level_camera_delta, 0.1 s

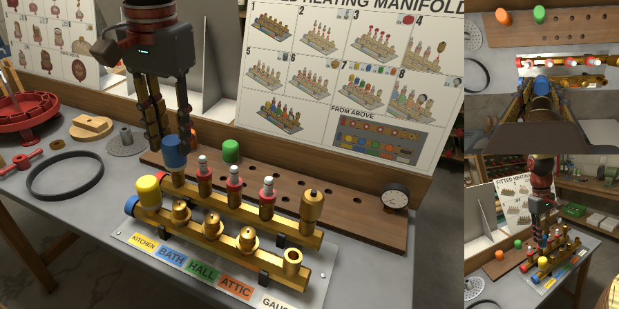R -102 270 402, 0 100 1, 89 1 -46, 38. Base. Camera 1322, -1 60 80, 100 2 0

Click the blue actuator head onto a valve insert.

R504528462499500500487
